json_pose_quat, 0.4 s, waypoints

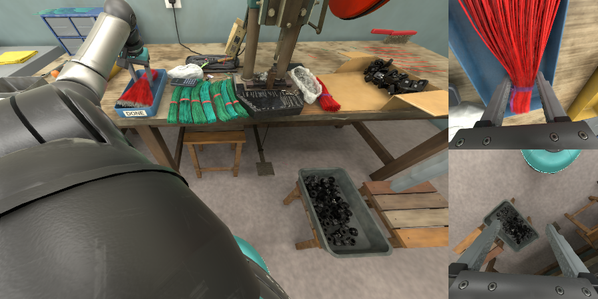R 318 -129 131, 0 0 -100, 0 100 0, 80. L 270 672 31, 5 34 -94, -72 66 20, 42. Camera 65 51 344, 44 41 -80, 68 -74 0
{"right": {"position": [0.318, -0.129, 0.131], "rotation": [0.000, 0.000, 1.000, 0.000], "gripper": 0.080}, "left": {"position": [0.270, 0.672, 0.031], "rotation": [0.091, -0.383, 0.907, 0.152], "gripper": 0.042}}

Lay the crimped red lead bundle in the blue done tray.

{"right": {"position": [0.317, -0.129, 0.130]}, "left": {"gripper": 0.057}}
